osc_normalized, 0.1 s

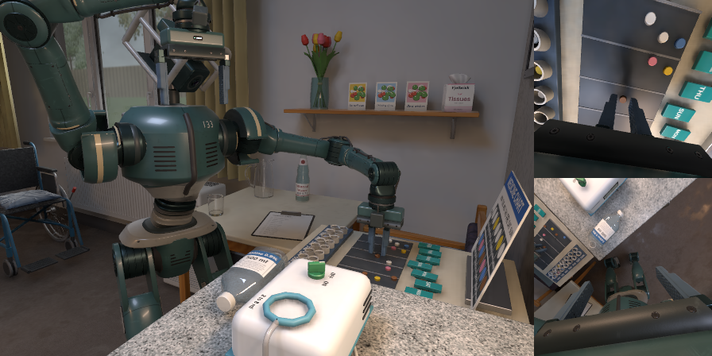R 347 -63 1284, 0 0 -100, 0 -100 0, 110. L 443 397 888, 0 0 -100, 90 43 0, 22. Base. Camera 999 -333 1287, -81 54 -23, 56 83 0

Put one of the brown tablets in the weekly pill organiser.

[0.000, 0.000, 0.000, 0.000, 0.000, 0.000, -1.00, -0.001, 0.000, -0.007, 0.000, 0.000, 0.000, 0.61, 0.000, 0.000, 0.000]
